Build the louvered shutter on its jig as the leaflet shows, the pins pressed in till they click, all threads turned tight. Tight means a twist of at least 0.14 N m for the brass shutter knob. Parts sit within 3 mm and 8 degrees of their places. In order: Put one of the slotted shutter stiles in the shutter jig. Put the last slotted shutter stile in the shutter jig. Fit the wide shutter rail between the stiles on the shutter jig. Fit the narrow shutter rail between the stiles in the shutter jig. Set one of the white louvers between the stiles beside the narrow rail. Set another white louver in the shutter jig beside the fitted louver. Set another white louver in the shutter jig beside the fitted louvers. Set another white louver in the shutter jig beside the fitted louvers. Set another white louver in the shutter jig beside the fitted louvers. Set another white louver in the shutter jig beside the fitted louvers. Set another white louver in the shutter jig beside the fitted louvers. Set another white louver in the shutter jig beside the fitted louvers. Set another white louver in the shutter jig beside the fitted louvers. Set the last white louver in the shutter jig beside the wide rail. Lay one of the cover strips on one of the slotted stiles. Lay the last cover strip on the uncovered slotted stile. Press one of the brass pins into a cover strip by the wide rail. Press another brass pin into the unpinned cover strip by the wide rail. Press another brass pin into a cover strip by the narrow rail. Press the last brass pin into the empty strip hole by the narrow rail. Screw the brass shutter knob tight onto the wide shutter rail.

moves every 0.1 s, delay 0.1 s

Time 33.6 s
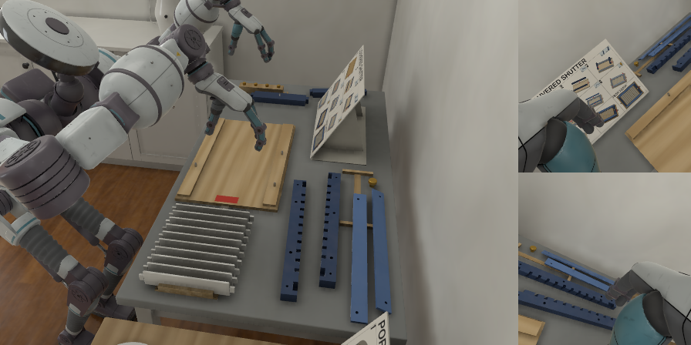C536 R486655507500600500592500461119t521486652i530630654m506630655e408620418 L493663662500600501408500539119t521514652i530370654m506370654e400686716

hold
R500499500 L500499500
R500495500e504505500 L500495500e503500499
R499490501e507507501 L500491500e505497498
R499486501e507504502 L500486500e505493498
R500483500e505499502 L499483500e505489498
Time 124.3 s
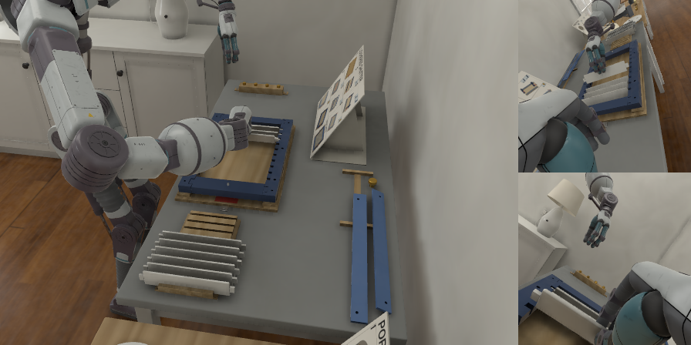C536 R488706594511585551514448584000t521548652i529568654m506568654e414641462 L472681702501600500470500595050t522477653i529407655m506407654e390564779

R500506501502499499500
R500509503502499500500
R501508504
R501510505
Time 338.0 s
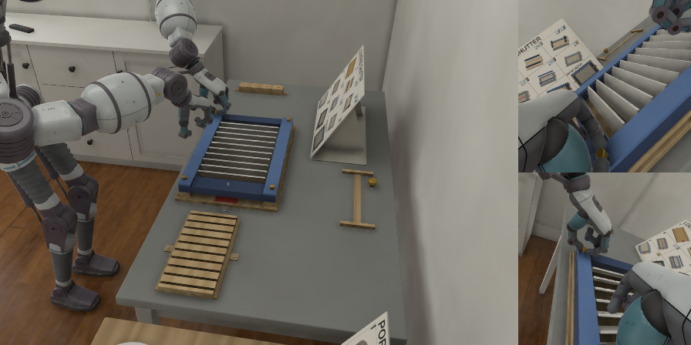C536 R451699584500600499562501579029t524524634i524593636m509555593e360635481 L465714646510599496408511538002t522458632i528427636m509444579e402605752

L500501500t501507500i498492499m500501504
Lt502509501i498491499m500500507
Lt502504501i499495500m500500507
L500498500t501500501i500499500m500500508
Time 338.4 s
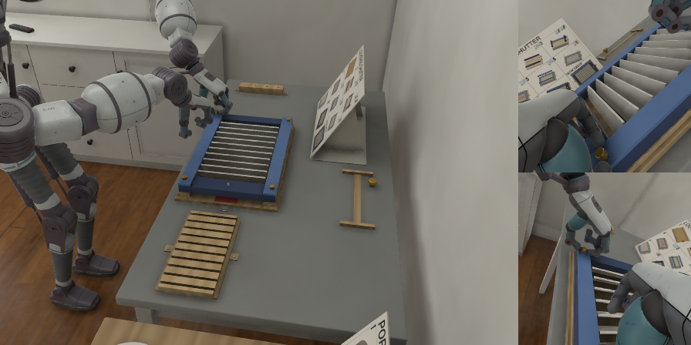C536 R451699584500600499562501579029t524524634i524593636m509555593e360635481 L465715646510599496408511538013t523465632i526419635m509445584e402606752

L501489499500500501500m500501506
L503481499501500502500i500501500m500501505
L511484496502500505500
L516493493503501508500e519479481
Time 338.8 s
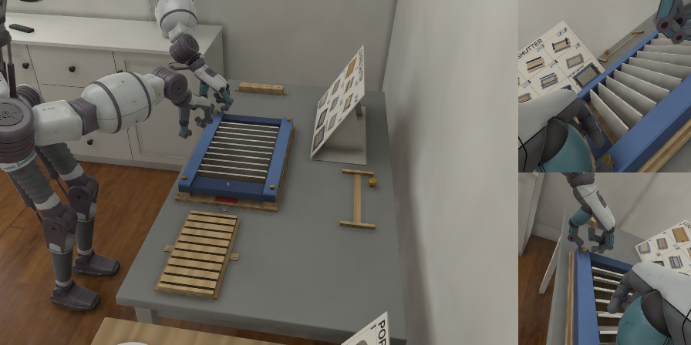C536 R451699584500600499562501579029t524524634i524593636m509555593e360635481 L465710645509600497408510538011t524464633i526419635m509446591e402603752

L514498493502501507500
hold
hold
hold
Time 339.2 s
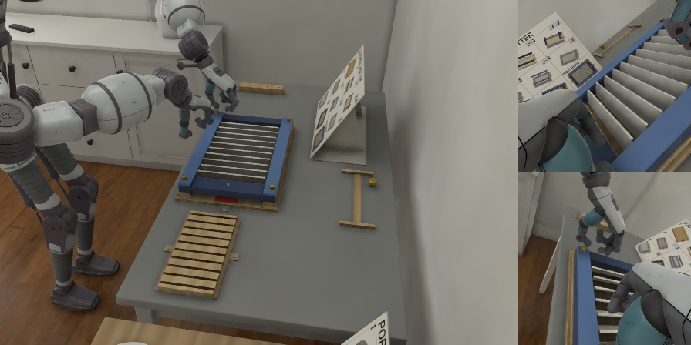C536 R451700583499600499562501579029t524524634i524593636m509555593e360635481 L470709643501600499408501539011t524464633i526419635m509446592e408597747

hold
hold
L500505501501500499500
L500508502
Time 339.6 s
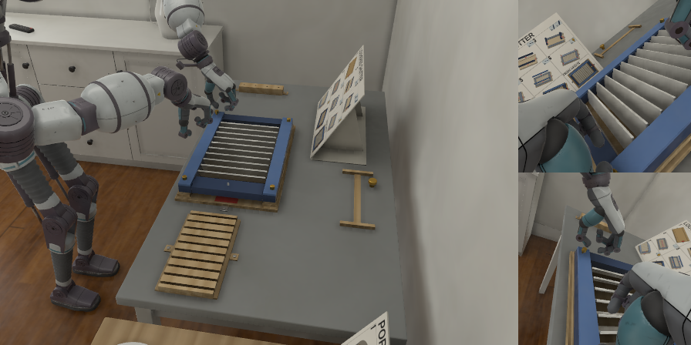C536 R451699584500600499562501579029t524524634i524593636m509555593e360635481 L469709643501600499408501539011t524464633i526419635m509446592e408597747

L499509502
L499507501
L499508500
L500511499
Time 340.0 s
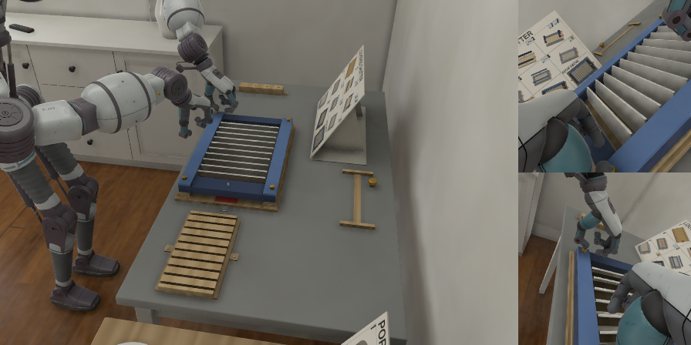C536 R451699584500600499562501579029t524524634i524593636m509555593e360635481 L469711644502600500408502539010t524463632i526419635m509446592e407599747

L500514499
L500516500
L499517500t502502503
L500518500t502503504
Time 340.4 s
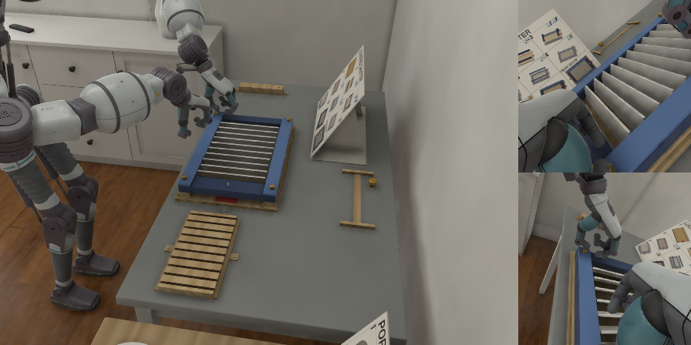C536 R451699584500600499562501579029t524524634i524593636m509555593e360635481 L469713644501600500408501539009t523462629i526419635m509446592e408600746

L501514500t502503505
L502512500t503504506
L502506500t503504507e501502499
L502500500t503505508e500498501
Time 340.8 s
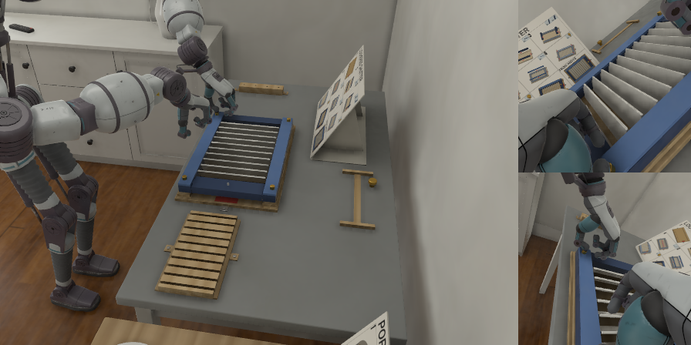C536 R450699584500600499562501579029t524524634i524593636m509555593e360635481 L469714644501600500408501539009t523462629i526419635m509446592e408601746

L501500500t503506508
L500502500t502505507
hold
hold
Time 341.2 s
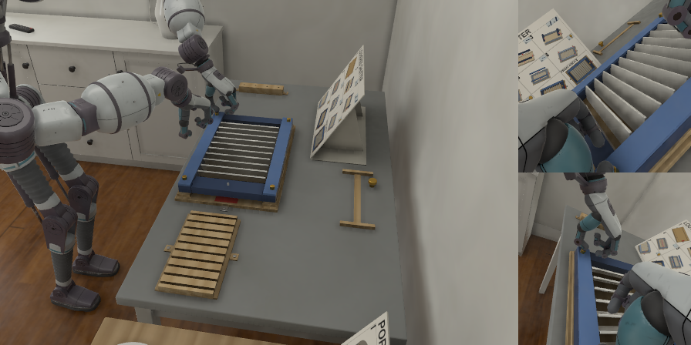C536 R451699584500600499562501579029t524524634i524593636m509555593e360635481 L469712644501600500408501539011t525464634i526419635m509446592e408599746

L498487500t501505503
L497469502
L491459511t499501499e485476520
L480464521500501500500t498497496e477475527
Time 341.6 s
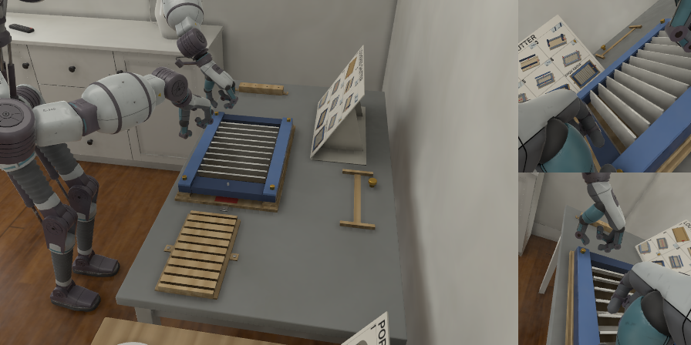C536 R452699583500600499562501579029t524524634i524593636m509555593e360635480 L469704645502600500408502539014t526467638i526419635m509446592e407597749

L468476532500505500500
L463485538500509501500t499498497
L461492541500513501500e448498545
L462492541500517501500e443499543
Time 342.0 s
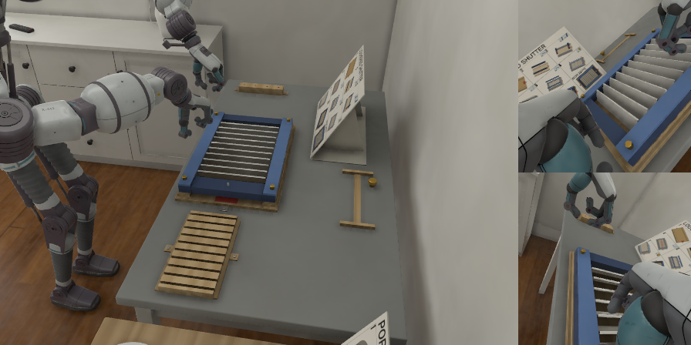C536 R451699584500600499562501579029t524524634i524593636m509555593e360635481 L456694658502600500412502547011t524464634i526419635m509446592e393589763

L462491541500519501500e439501540
L463489541500520501500e438498536
L463492541500519501500
L464492538500518501500
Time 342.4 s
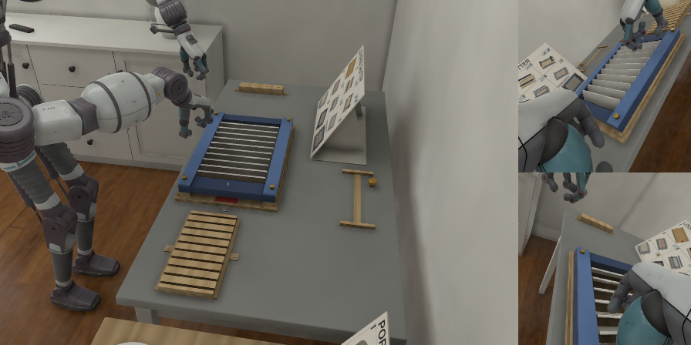C536 R451699584500600499562501579029t524524634i524593636m509555593e360635481 L440691675502600500427502568011t524464633i526419635m509446592e369589780

L467491536500517501500
L467492536501517501500
L466492537501518502500
L464491539500518502500
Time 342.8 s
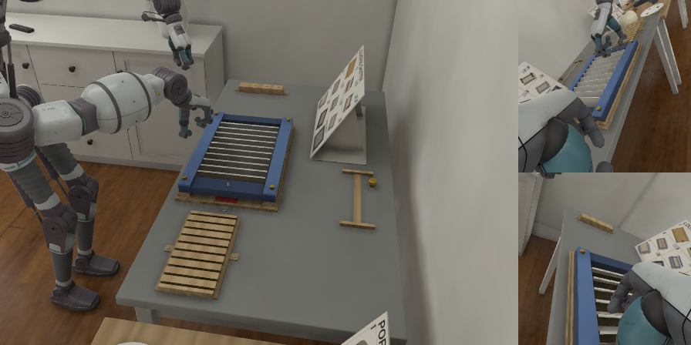C536 R451699584500600499562501579029t524524634i524593636m509555593e360635481 L428688688503600500443501582011t524464633i526419635m509446592e345591790

L462490541500517501500
L461491541500514501500
L465491538501510501500
L470493533501506502500
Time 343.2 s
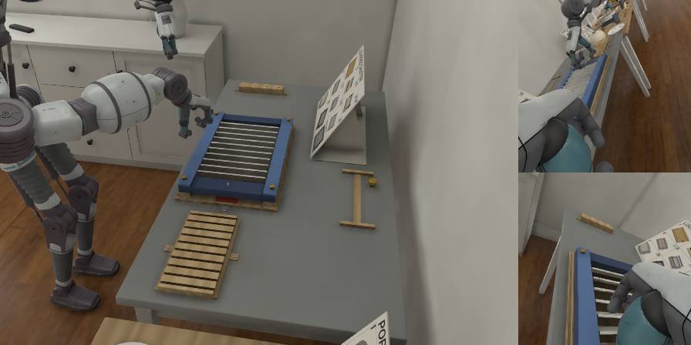C536 R451699584500600499562501579029t524524634i524593636m509555593e360635481 L411683706502600500466501594011t524464633i526419635m509446592e319596793

L479495523500503502500
L491498511
hold
L501501500
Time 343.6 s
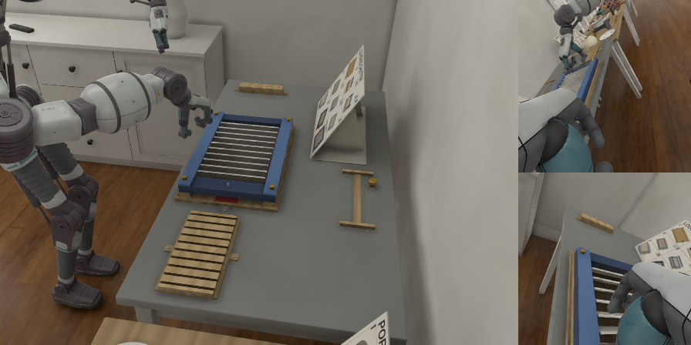C536 R451699584500600499562501579029t524524634i524593636m509555593e360635481 L403681714502600500470501595011t524464633i526419635m509446592e304598793

hold
B503500500
B511500500
B524500500
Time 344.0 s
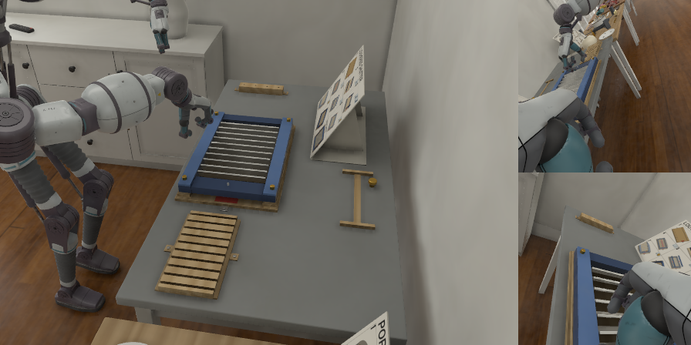C536 R451699583500600499562501579029t524524634i524593636m509555593e360635480 L404681714501600500470500595011t524464633i526419635m509446592e305598793

B537500500
B549500500
B558500500
B564500500
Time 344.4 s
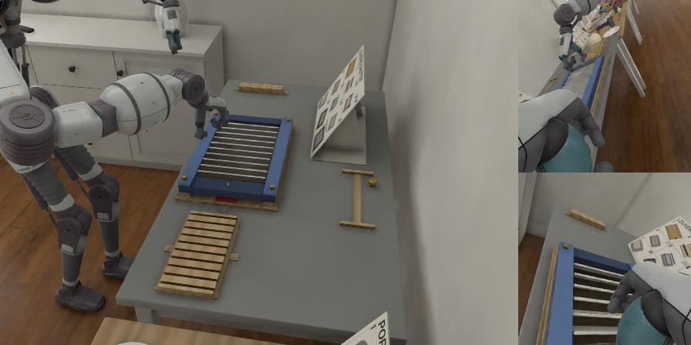C536 R467699581500600499562501579029t524524634i524593636m509555593e373635478 L420681711501600500469500595011t524464633i526419635m509446592e318598791

B567500500
B567500500
B565500500
B561500500
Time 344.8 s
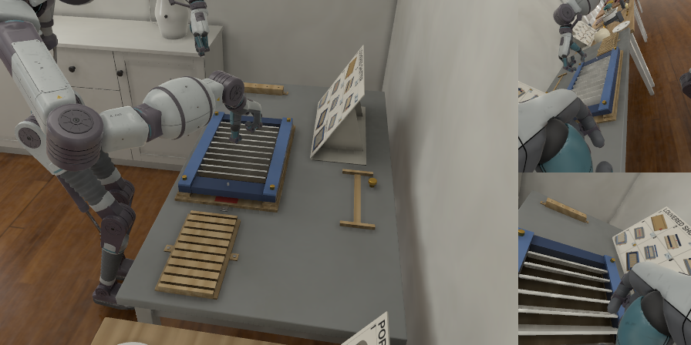C536 R495699576500600499562501579029t524524634i524593636m509555593e400635473 L447681707501600500470500595011t524464633i526419635m509446592e345598786

B554500500
B545500500
B533500500
B520500500
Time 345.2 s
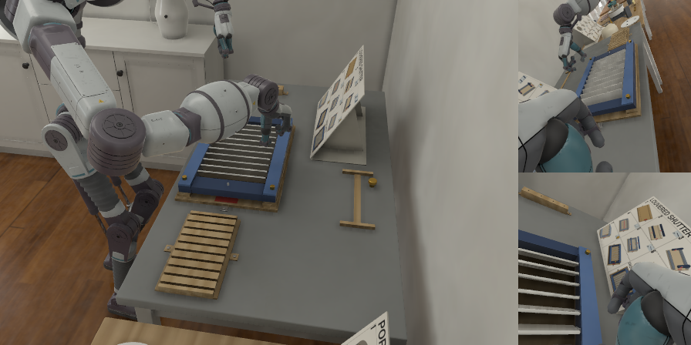C536 R517700572499600499562501579029t524524634i524593636m509555593e423635470 L469681703500600500470500595011t524464633i526419635m509446592e368598782

L496499501500500499500 B508500500
hold
hold
hold
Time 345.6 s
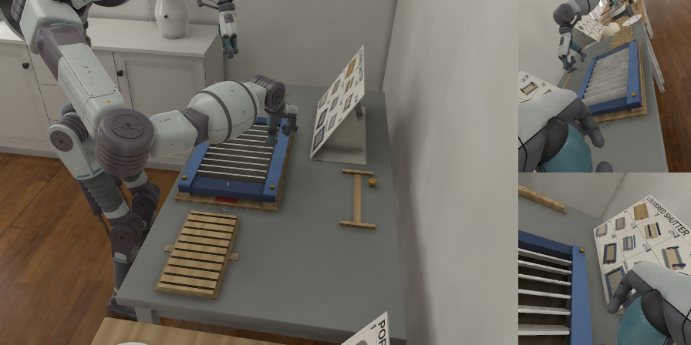C536 R520699572499600499562501579029t524524634i524593636m509555593e428635469 L472681702501600500470500595011t524464633i526419635m509446592e373598781

hold
hold
hold
hold
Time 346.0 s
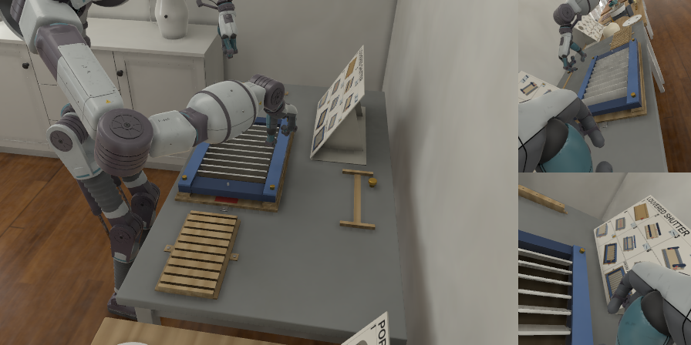C536 R519700572500600499562501579029t524524634i524593636m509555593e428635469 L472681702501600500470500595011t524464633i526419635m509446592e373598781

hold
hold
hold
Rt500499501i500502502m500500501
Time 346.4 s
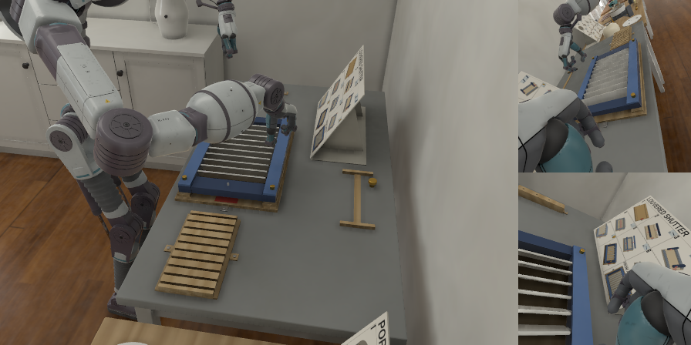C536 R519699572500600499562501579029t524524634i524593636m509555593e428635469 L472681702501600500470500595011t524464633i526419635m509446592e373598781

Rt501493510i500510512m499502516
Rt502480518i502524518m498517541
Rt500469516i503531514m497554556
Rt500470508i506525505m498564543
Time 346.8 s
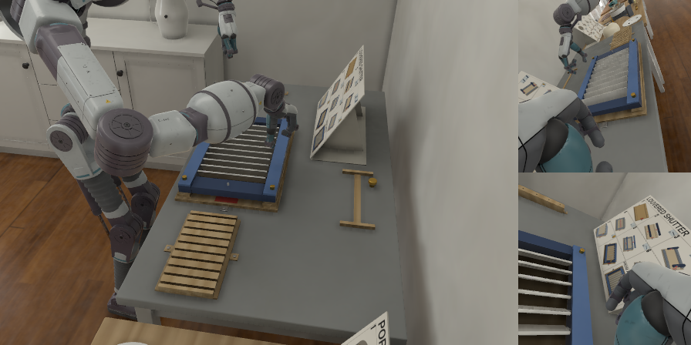C536 R519699572500600499562501579044t525516644i524605648m508556611e428635469 L472681702501600500470500595011t524464633i526419635m509446592e373598781

Rt497482501m499557519
Rt497493499m500527502
Rm500513500
hold
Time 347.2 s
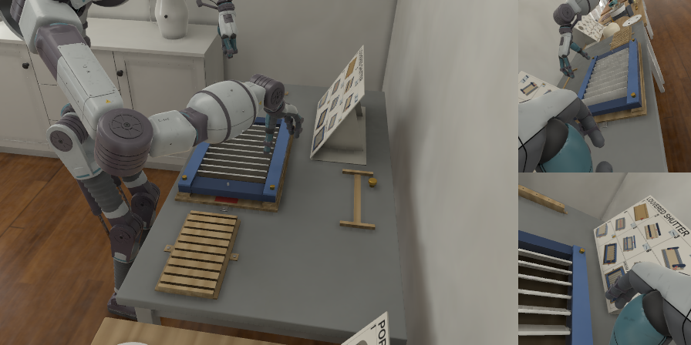C536 R519699572500600499562501579119t523487652i530630653m505625654e428635469 L472681702501600500470500595011t524464633i526419635m509446592e373598781

Rt499499500
hold
hold
R515497496500502500500t500507502i500494502m500499500
R531495492500505500500t500510502i500490502m500495500
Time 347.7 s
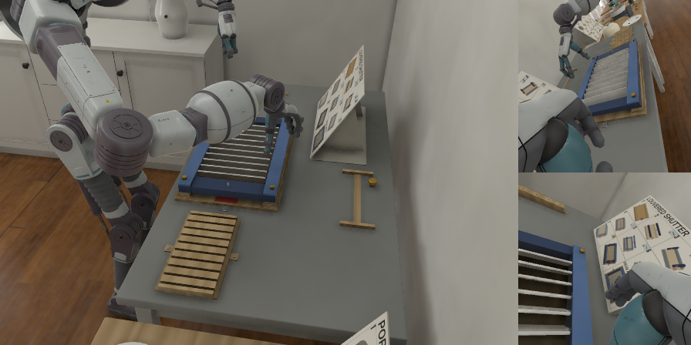C536 R519699572500600499562501579119t521486652i530630653m505630655e428635469 L472681702501600500470500595011t524464633i526419635m509446592e373598781

R548494488500511500500t500512501i500488501m500492500
R557497486500516500500t500511500i500489500m500490500
R564498484500518500500t500510499i500491499m500489500e525499521
R565499483500516499500t500510500i500491500m500489500e527497524
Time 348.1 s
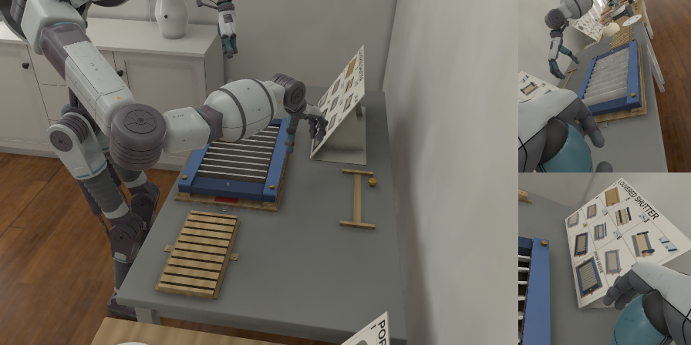C536 R540698566499600499574501567097t522501653i530615655m505620655e435635474 L472681702501600500470500595011t524464633i526419635m509446592e373598781

R566500483500510499500t500510500i500490500m500489500e529496528
R566502483t500511500i500489500m500489500e531496533
R565506483t500511500i500489500m500489500e533496538
R564511484499501498500t500510500i500489500m500489500e533497544
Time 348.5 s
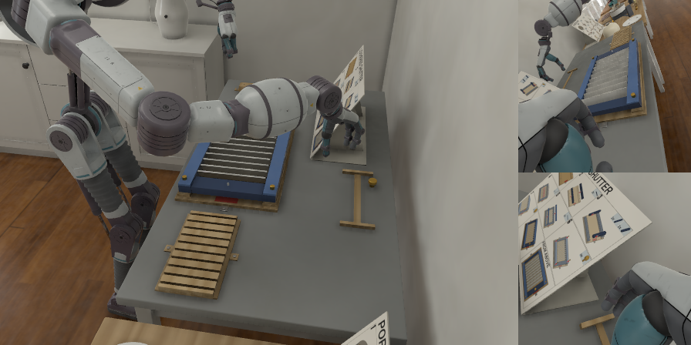C536 R567698558498600500582501558071t522513653i530602655m506606655e447634486 L472681702501600500470500595011t524464633i526419635m509446592e373598781

R557518486t500509500i500489500m500489500e531500548
R549525488t500509500i500495500m500489500e529502552
R534530491499500499500t500507500i500495500m500495500e522505545
R519530495t500502500i500497500m500495500e513507533
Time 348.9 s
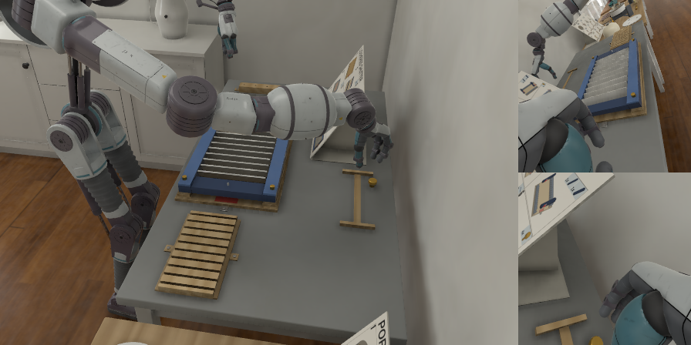C536 R589706552498600500582501557047t521524653i530591655m506593655e461633505 L472681702501600500470500595011t524464633i526419635m509446592e373598781

R507523498t500498500i500499500m500499500
R502510499t500505499i500495499m500496499
Rt500501500i500499500m500498500
Rt500505499i500496499
